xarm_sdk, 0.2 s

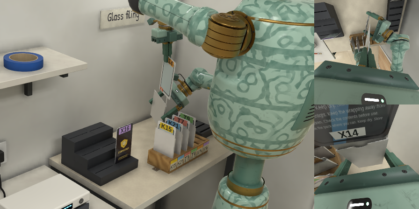R 485 -77 158, 40 66 -64, 92 -24 32, 93. L 444 -48 390, -8 -9 -99, -29 -95 11, 1. Base. Camera -607 1243 875, 59 -71 -38, -74 -67 10
right.set_servo_cartesian([485.3, -77.2, 157.7, 153.0, -44.2, 95.0])
right.set_gripper_position(715)
left.set_servo_cartesian([443.7, -47.9, 390.3, 173.5, 2.6, -17.5])
left.set_gripper_position(7)
base.move(0.0, 0.0, 0.0)

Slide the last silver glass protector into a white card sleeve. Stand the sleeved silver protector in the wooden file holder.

right.set_servo_cartesian([485.0, -77.3, 157.7, 153.0, -44.2, 95.0])
right.set_gripper_position(635)
left.set_servo_cartesian([451.4, -41.9, 377.8, 173.5, 2.6, -17.0])
left.set_gripper_position(0)
base.move(0.1, -0.1, 0.0)
